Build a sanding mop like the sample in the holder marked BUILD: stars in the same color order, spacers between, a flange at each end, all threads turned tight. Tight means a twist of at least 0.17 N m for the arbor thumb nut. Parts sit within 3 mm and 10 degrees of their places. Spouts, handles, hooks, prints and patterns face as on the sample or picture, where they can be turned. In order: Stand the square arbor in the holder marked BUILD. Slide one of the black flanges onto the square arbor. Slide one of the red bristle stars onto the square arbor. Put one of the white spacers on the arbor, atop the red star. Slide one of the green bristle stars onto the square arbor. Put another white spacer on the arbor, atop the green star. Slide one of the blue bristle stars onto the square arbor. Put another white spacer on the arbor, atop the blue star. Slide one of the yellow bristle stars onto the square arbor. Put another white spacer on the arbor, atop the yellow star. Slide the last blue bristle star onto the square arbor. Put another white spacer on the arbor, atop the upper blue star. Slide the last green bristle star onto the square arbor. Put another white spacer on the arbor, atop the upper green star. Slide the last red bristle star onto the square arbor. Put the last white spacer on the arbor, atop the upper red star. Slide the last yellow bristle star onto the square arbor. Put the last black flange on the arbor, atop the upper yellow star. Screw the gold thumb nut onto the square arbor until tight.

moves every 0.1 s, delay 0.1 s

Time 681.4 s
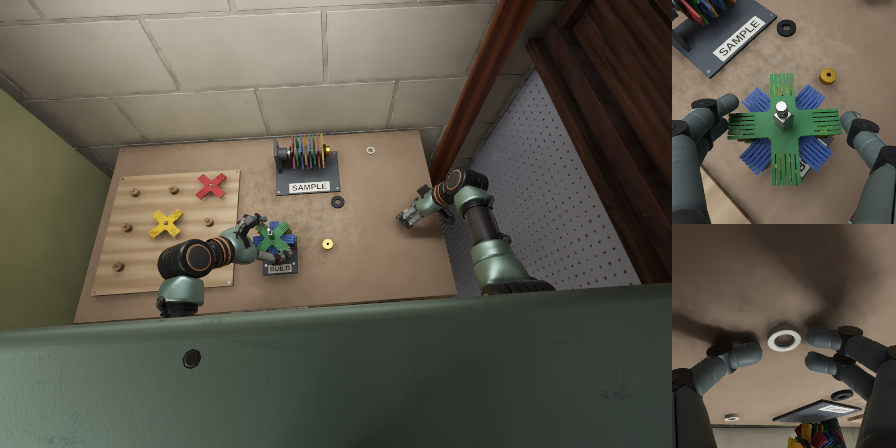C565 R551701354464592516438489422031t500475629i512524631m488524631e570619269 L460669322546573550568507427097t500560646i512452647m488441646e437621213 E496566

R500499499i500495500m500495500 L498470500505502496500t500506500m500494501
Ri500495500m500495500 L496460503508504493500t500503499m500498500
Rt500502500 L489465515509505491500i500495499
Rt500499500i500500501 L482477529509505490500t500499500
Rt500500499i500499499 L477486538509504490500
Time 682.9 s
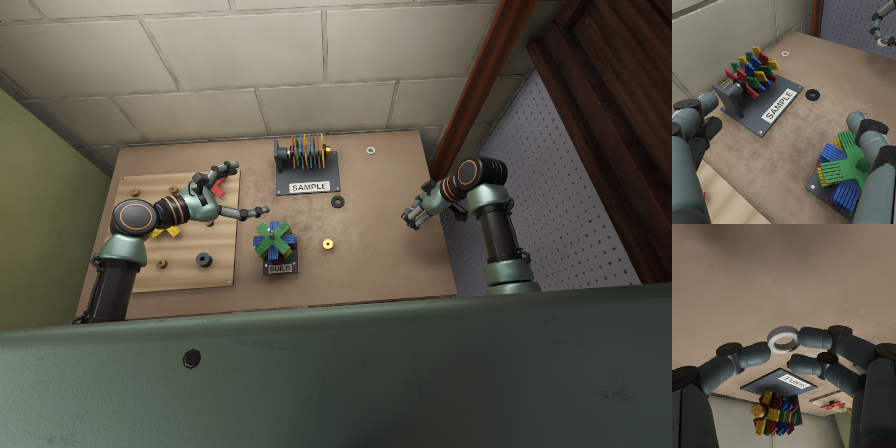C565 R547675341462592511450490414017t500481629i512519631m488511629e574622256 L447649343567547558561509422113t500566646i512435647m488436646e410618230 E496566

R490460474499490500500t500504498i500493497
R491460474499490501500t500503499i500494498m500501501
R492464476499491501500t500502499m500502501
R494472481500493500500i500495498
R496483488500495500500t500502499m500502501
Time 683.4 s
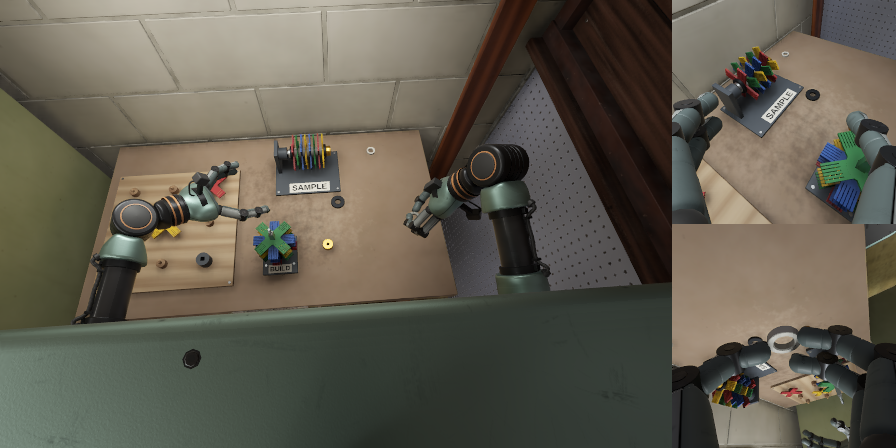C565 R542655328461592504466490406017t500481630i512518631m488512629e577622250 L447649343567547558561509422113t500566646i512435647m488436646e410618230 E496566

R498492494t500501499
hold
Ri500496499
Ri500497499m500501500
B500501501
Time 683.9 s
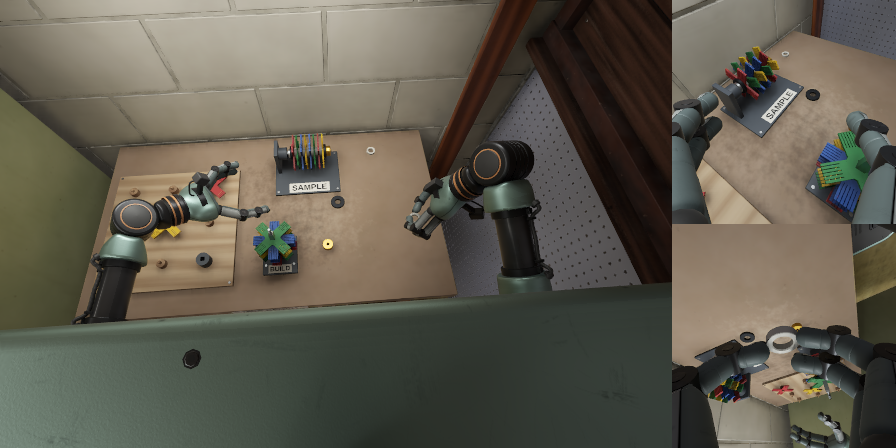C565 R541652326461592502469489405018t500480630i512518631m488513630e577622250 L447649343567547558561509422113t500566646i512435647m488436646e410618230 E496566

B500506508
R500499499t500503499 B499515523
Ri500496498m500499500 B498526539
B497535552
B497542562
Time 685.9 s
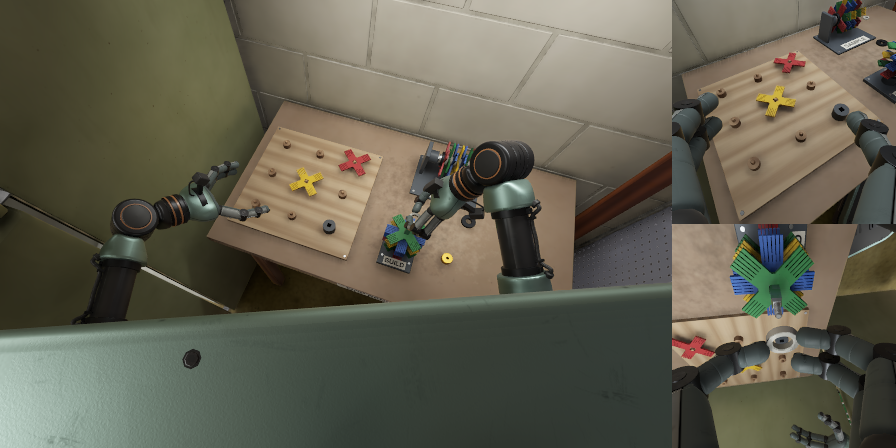C565 R542652326461592502469489405018t500480630i512517631m488513630e577622250 L448649343567547558561509422113t500566646i512435647m488436646e410618230 E496566

Rm500501500
Rt500502499i500497499
R500504499
R500512499
R500519499
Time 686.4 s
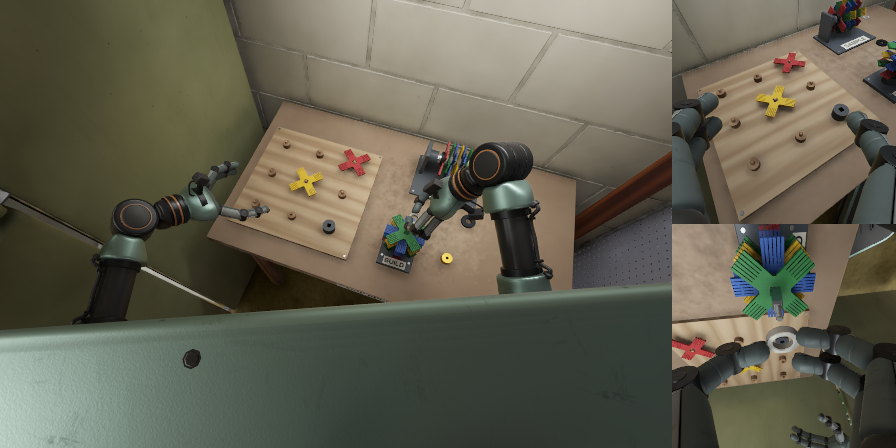C565 R541653326461592502469489405019t500480630i512518631m488514630e576622250 L447649343567547558561509422113t500566646i512435647m488436646e410618230 E496566

R500521499t500503499
R500521499500500500500
R500521499
R500521499i500496498
R500520499
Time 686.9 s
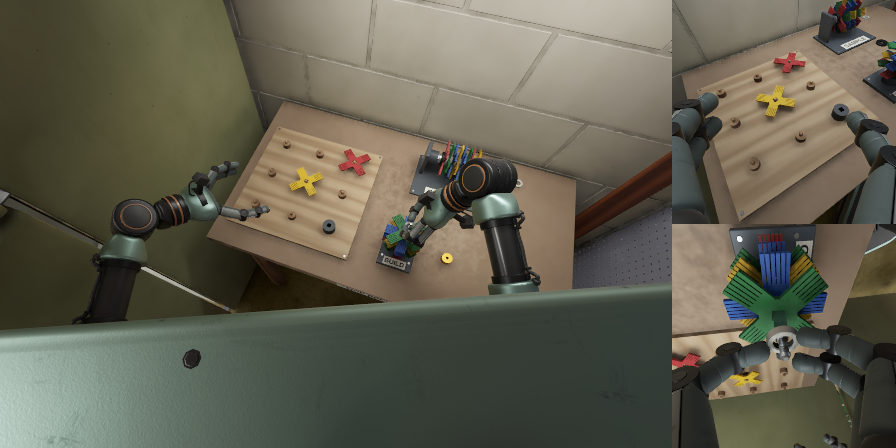C565 R541665326461592502470489405019t500480630i512518631m488514630e574622247 L447649343567547558561509422113t500566646i512435647m488436646e410618230 E496566

R500514499
hold
R500500499
hold
Rt500502499
Rt500501499i500498499 L494499499
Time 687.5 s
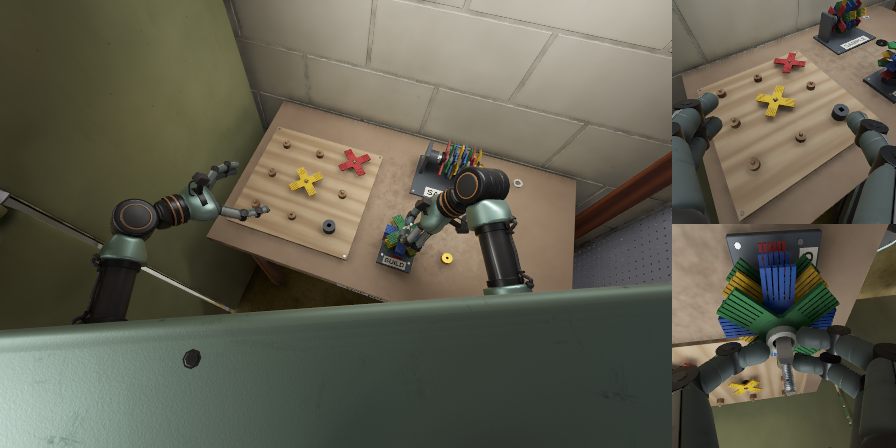C565 R541670326461592502469489405019t500480630i512518631m488514630e573623246 L447649343567547558561509422113t500566646i512435647m488436646e410618230 E496566

R500500499t500499500i500501500 L485499498
R500501499t500498500i500502500m500502500 L478499497
Rt500497500i500503500m500504500 L476500496
R500494499t500496500i500504500m500505500 L482500497500499500500
R501486499t500494500i500507500m500510501
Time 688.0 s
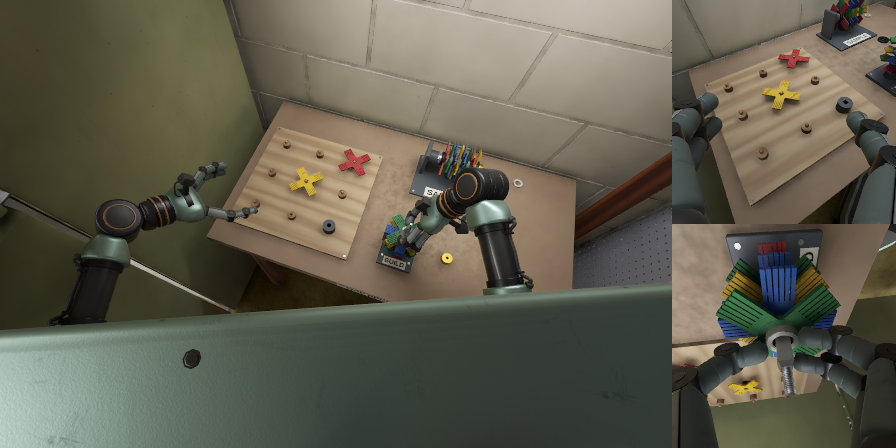C565 R541670326461592502469489405022t500478630i512519631m488515630e572623246 L439649343567547558561509422113t500566646i512435647m488436646e402615230 E496566

R501479499500504500500t500496499m500508500 L500499499
R501475499500510500500i500503499
R502474500500515500500m500503500
R504473503500518500500
R509479509500519501500
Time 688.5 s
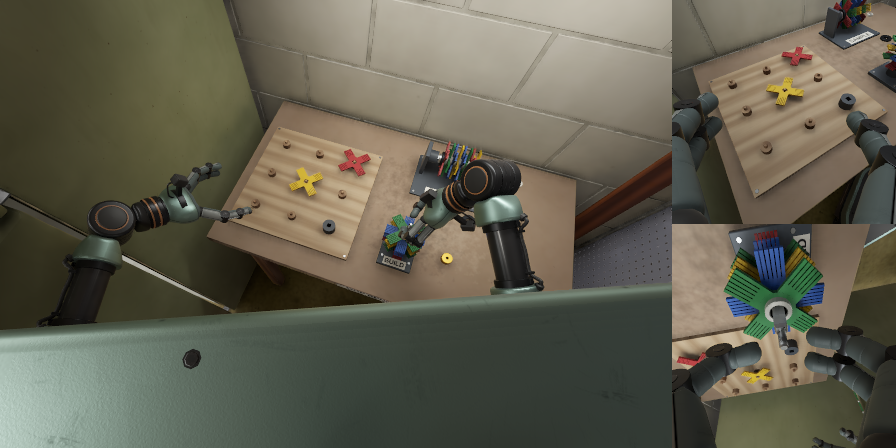C565 R541661326461592506460489409034t500473629i512525631m488524630e575622245 L437649343566547558562509422113t500566646i512435647m488436646e400614229 E496566

R515487515500519501500
R520494520499519500500
R522497523500519500500
R523498525500519500500
R522499524500519500500
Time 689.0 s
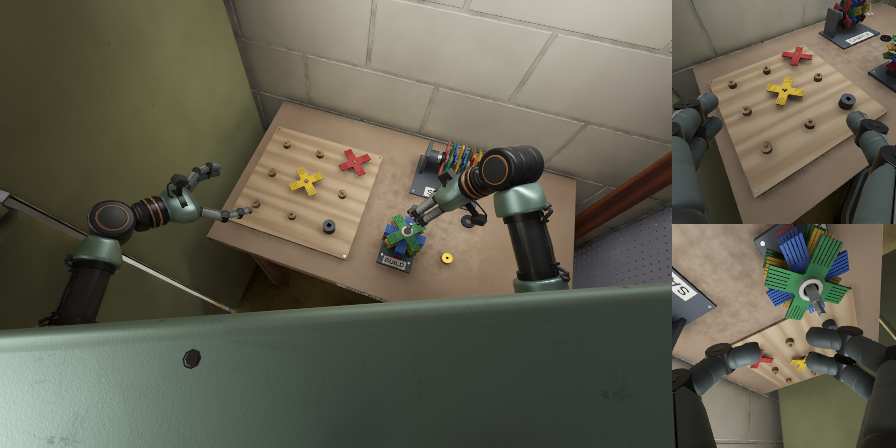C565 R550653336466592520428489431035t500473629i512525630m488525630e584620248 L437649343566547558562509422113t500566646i512435647m488436646e400614229 E496566

R522498524501519500500
R522498523501519500500
R522498524500519500500
R521498523500518500500 L500499499
R518498520500515499500
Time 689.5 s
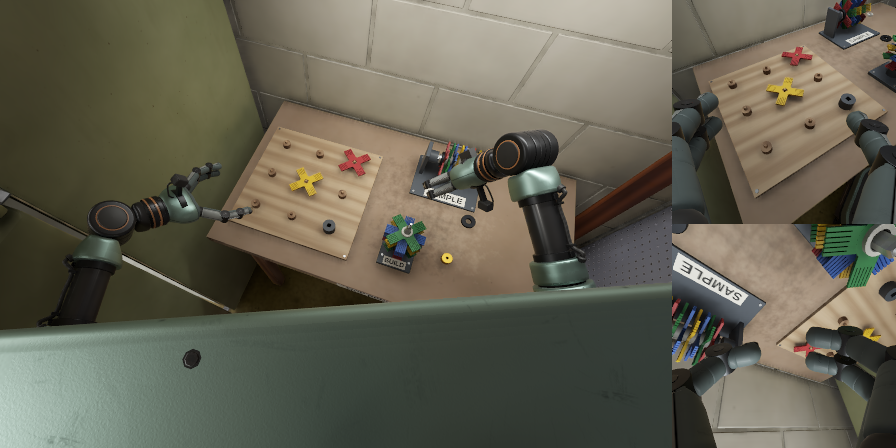C565 R562653349475592530409488460035t500473629i512525630m488525630e590617255 L437649343566547558562509422113t500566646i512435647m488436646e400614229 E496566

R513498513501511499500
R506499506501506500500
R503499501
R501499499500501500500
R500499499
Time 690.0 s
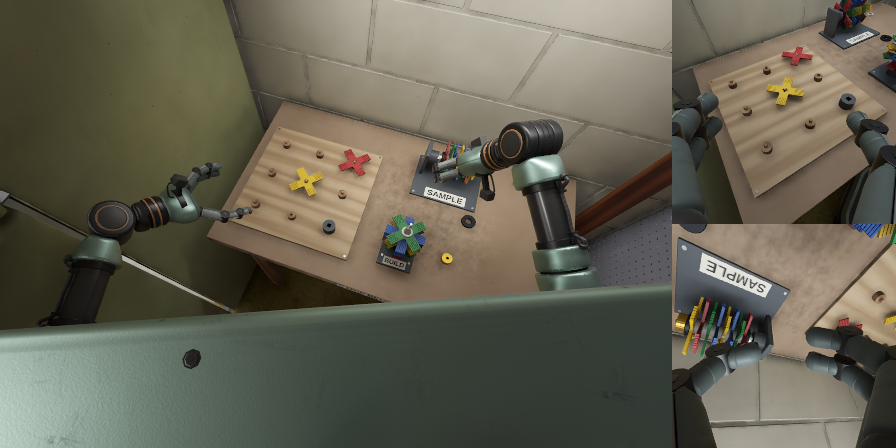C565 R568653356481592534403489477035t500473629i512525630m488525630e591616259 L437649342566547558562509422113t500566646i512435647m488436646e400614229 E496566

hold
B503497497
B511491490
B521481480
B531472470
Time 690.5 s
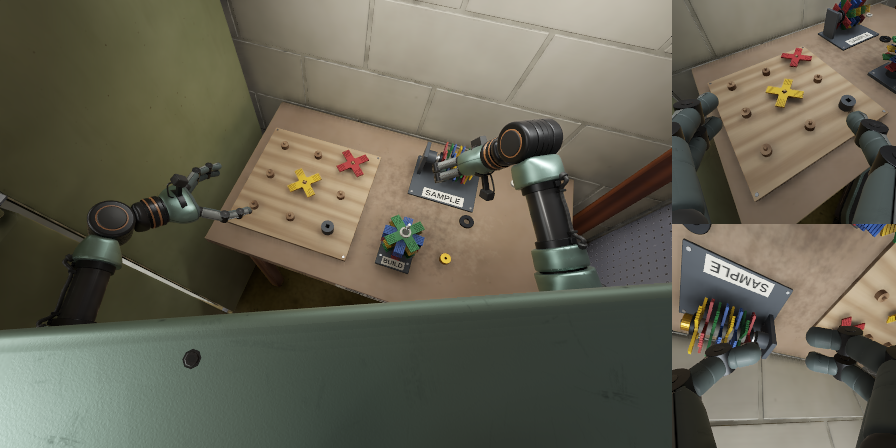C565 R568652357481592535403489477035t500473629i512525630m488525630e591616261 L438649343566546558562509422113t500566646i512435647m488436646e402614231 E496566

B538464462
B542460458
B545457455
B544458455
B541461458
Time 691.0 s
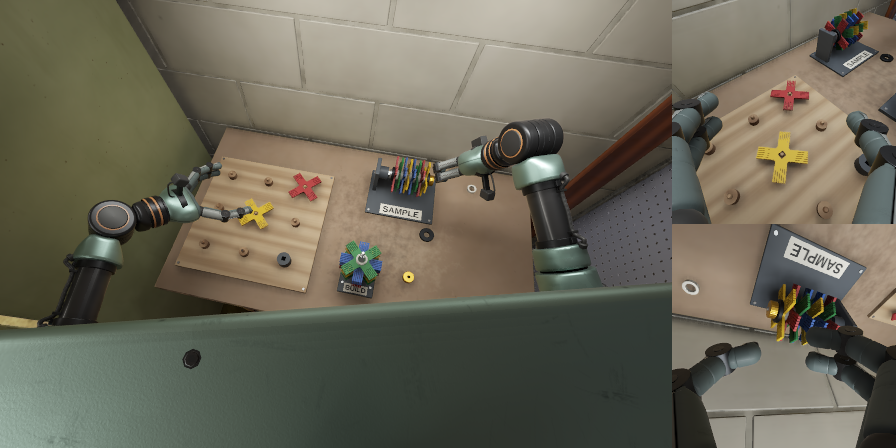C566 R568653356481592534403489477035t500473629i512525630m488525630e590616258 L437649342566547558562509422113t500566646i512435647m488436646e400614228 E496566

B537465463
B530473470
B520481479
B509491489
hold
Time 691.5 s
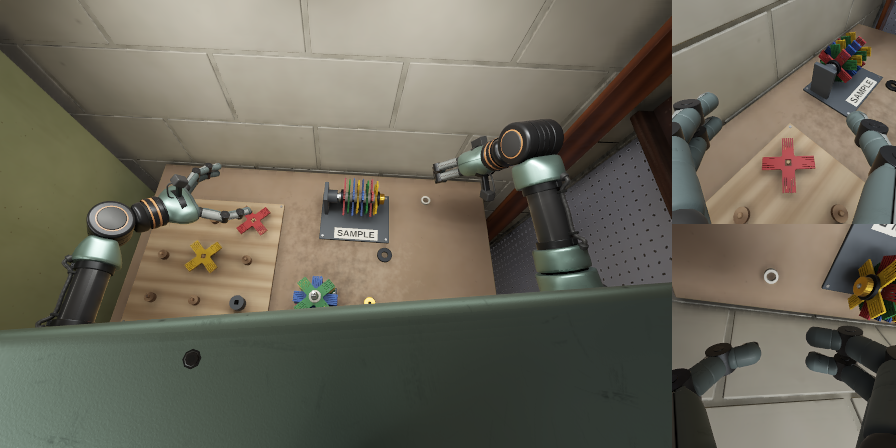C566 R567653355481592534403488477035t500473629i512525630m488525630e590616258 L437649342566547558562509422113t500566646i512435647m488436646e400613229 E496566

hold
hold
hold
hold
hold
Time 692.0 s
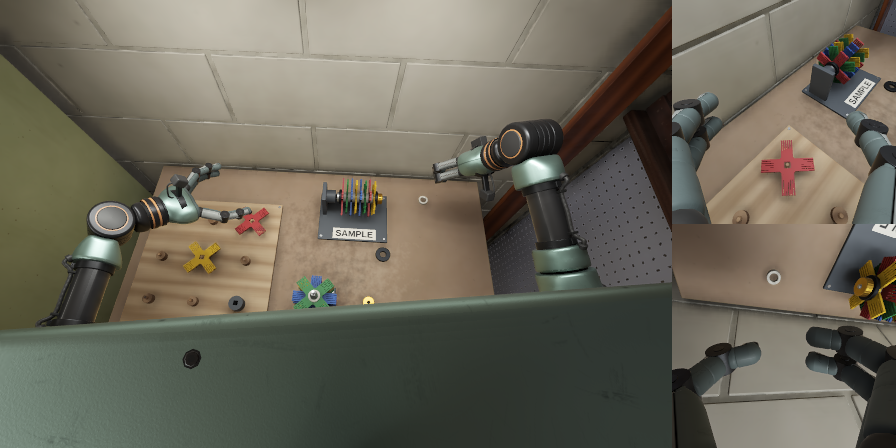C565 R568652356481592534403489477035t500473629i512525630m488525630e591616260 L438649343566547558562509422113t500566646i512435647m488436646e401614230 E496566

hold
hold
hold
L499506498
L500515500
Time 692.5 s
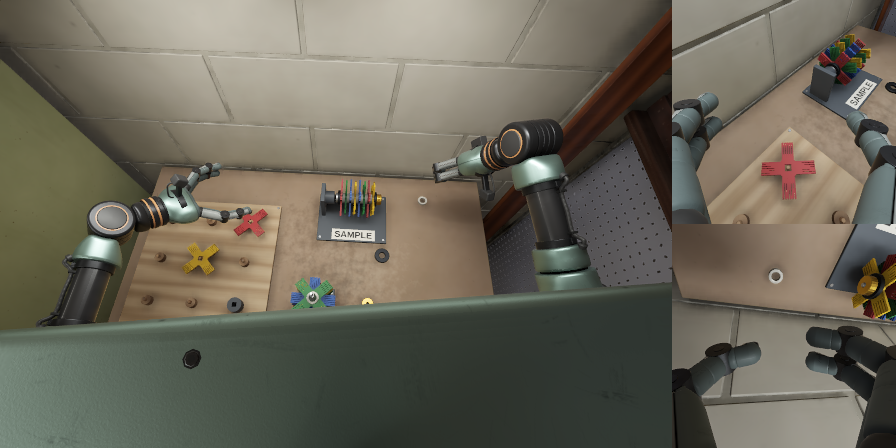C565 R568653356481592534403489477035t500473629i512525630m488525630e590616259 L437649342566547558562509422113t500566646i512435647m488436646e400614229 E496566

L501527500
L501537499
L501544498
L500546498
L500547498
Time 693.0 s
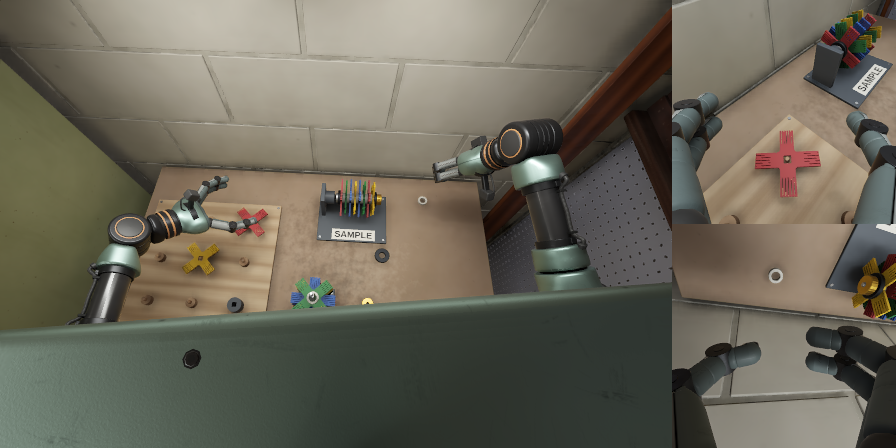C565 R568653356481592534403489477035t500473629i512525630m488525630e590616259 L437665342566547558562509422113t500566646i512435647m488436646e408618232 E496566

L500543499
L500531499
L500519499
L500509499
hold
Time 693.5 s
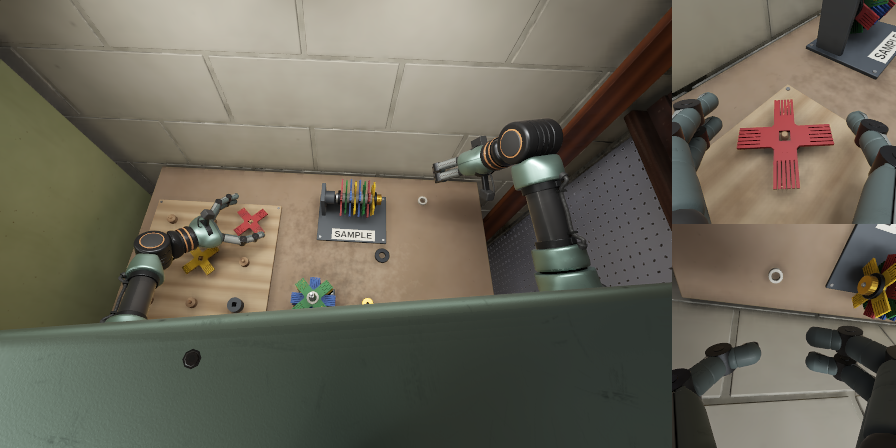C565 R568653356481592534403489477035t500473629i512525630m488525630e590616259 L437685342567547558562509422113t500566646i512435647m488436646e414620239 E496566

hold
hold
R499507501 L500505499
R498518503 L500511500
R497532507 L500513501
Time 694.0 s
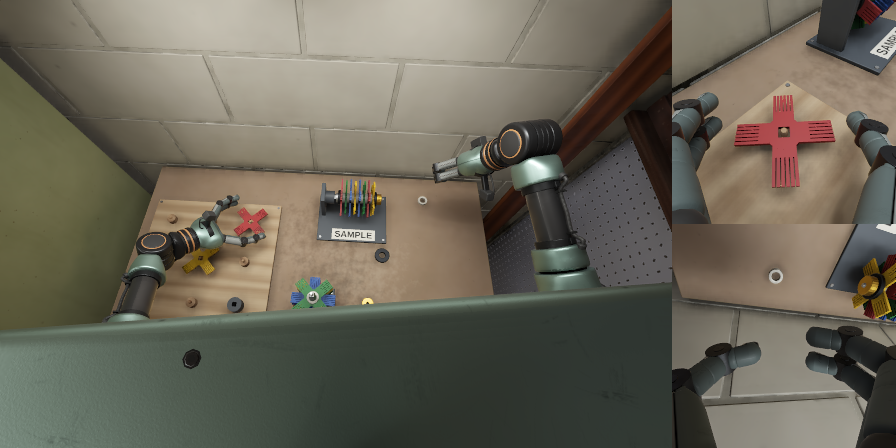C565 R568654356481592534403489477035t500473629i512525630m488525630e589616259 L437687342566547558562509422113t500566646i512435647m488436646e415620240 E496566

R496544509 L500513500t500496500i500504500m500505500
R495550510 L501507500t500488500i500512500m500513500
R495551510
R495551510 Lt500491500i500511500m500512500
R495546509 L500499499t500504500i500499500m500502500
